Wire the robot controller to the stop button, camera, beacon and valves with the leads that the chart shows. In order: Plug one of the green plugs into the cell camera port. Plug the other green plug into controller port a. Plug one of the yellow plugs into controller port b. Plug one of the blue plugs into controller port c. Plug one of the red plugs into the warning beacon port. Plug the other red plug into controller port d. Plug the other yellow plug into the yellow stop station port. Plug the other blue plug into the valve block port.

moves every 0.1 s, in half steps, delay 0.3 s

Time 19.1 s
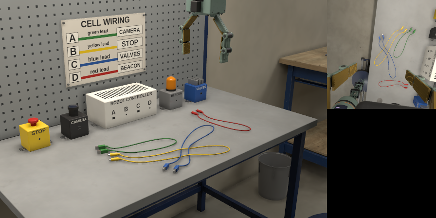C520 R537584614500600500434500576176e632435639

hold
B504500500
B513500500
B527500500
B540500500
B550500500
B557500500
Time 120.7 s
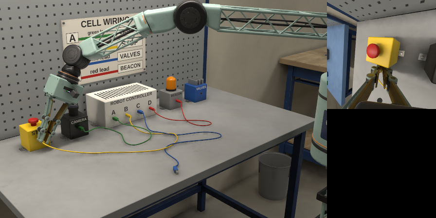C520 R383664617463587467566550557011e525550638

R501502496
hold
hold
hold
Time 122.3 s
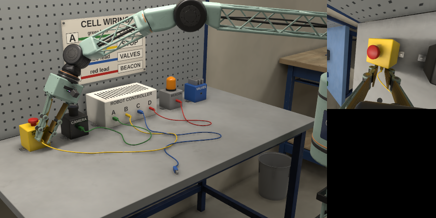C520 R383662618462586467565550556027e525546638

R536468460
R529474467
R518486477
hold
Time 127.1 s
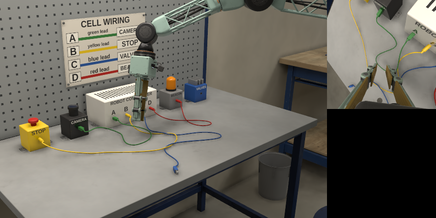C520 R475652645491595469523532592036e594533678

R531502454514462498500
R531504454514462498500
R531502452514464500500
R529502455512464502500
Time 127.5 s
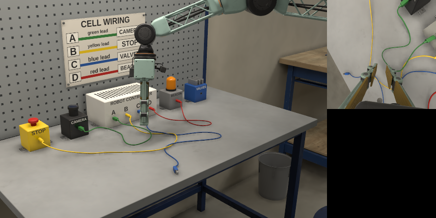C520 R482652636500597476497524597036e594537669

R531502454512462502500
R531500456513462504500
R529500455513464504500
R531498452513464504500
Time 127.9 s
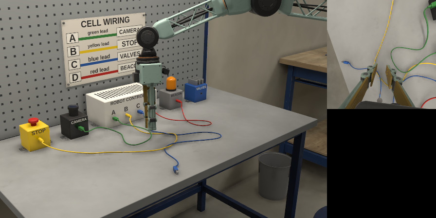C520 R488653626504599486470514594036e596536659

R529502453513462506500
R529502455511462506500
R529498455512462508500
R529500455510464509500
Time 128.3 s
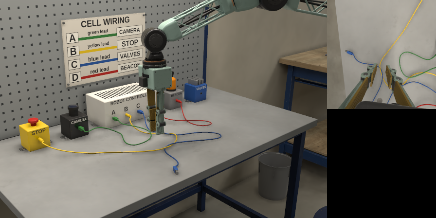C520 R494653617503600495446505584036e599530649

R531498452510464509500
R531500454508464509500
R529500455508462509500
R531500454508462511500
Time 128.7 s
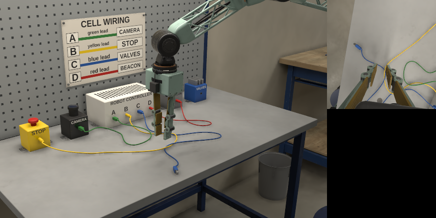C520 R500654607497600502425496566036e604520639

R529500455506464511500
R531500454506464511500
R527498455504464512500
R529500453504462512500
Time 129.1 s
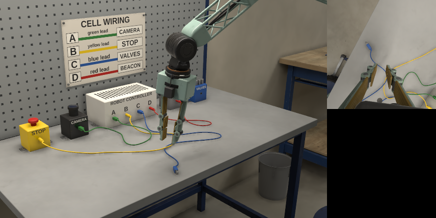C520 R507654598488599506410487542036e610511631

R529502455502462512500
R527506457502464510500
R522510460500464510500
R514518465500466510500
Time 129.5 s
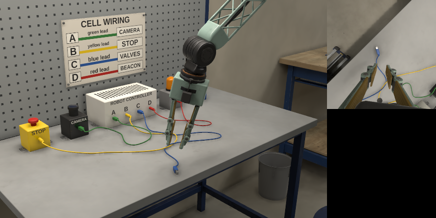C520 R513654588478597504404477516036e617502625

R508526472497472509500
R501528482497478507500
R496526490499484504500
R495520495499488504500
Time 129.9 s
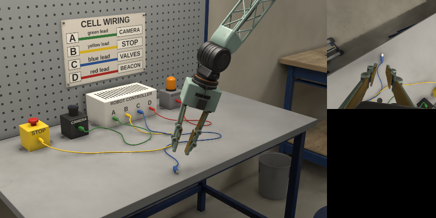C520 R517657580470595498405470491036e621497621

R495514497
R496512501498496502500
R496508501498496500500
R498506500
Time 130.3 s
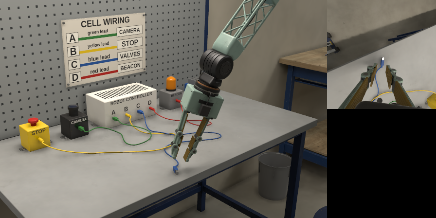C520 R516662578467594494408467481036e620499620

hold
R500502498
hold
hold
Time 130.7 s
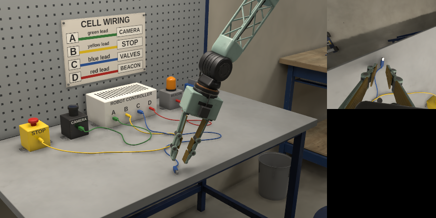C520 R516664578467594493408466480036e619501621

hold
hold
hold
R498498500
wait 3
R498514498500500500481
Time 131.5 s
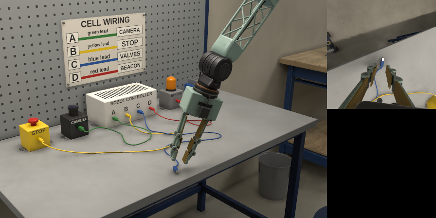C520 R515663578467594493408466480036e619501621

R495528497
R493534495500498500500
R493528497
R496522499
R498518500
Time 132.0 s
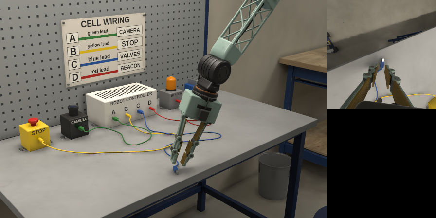C520 R515667577467594493408466480021e618503620

R496510499
R491506497
R485506496
R485508496500500500500
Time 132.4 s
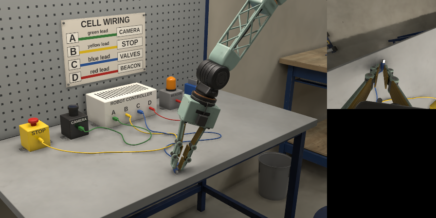C520 R514671577467594492408466479017e617507620

R488510498
R489510498500500498500
R486508498504500487500
R484508499506500477497
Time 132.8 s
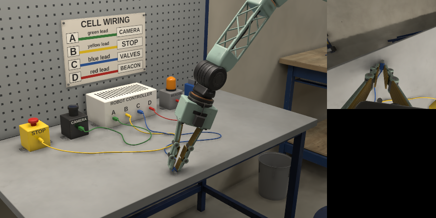C520 R511671576467594492408466479018e616510620

R486508498505500471500
R489506498505500471500
R491506497506500473500
R493504497506500475500
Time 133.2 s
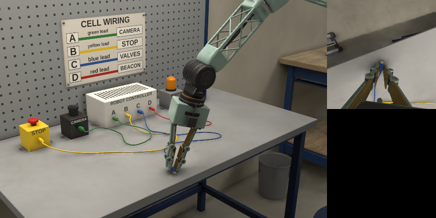C520 R509672576478597496405478478017e613517620

R496504499503500481500
hold
R500500500500500498485
hold
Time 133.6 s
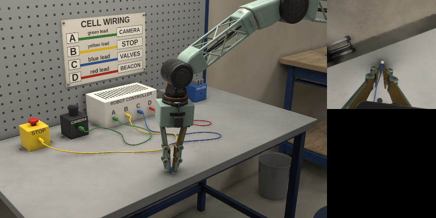C520 R507673575498600500403498478015e608537620

hold
hold
hold
hold
